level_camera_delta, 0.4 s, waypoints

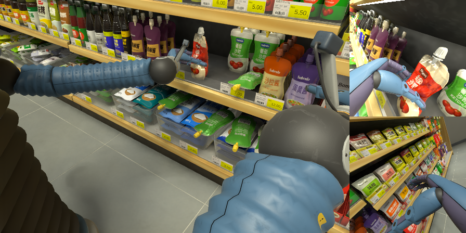R 286 209 341, 33 26 91, 94 0 -34, 116, tips 15 -27 139, 23 111 142, 6 111 142, -11 111 137. L 73 387 922, 78 33 53, 53 9 -84, 41, tips 16 9 142, 23 -47 142, 7 -47 142, -11 -48 139. Camera 866, -1 58 81, 100 2 0

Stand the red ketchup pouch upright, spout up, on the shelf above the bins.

R500500500500500500500 L500502500500500500488t498502501i500497500m499497500r501497500
